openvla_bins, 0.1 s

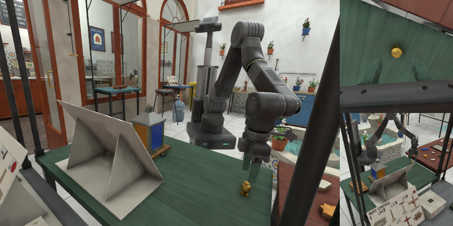R 256 194 504, -5 96 26, -17 25 -95, 55. Camera 1192, 4 -96 -26

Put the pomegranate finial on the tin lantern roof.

128 137 131 128 128 128 127
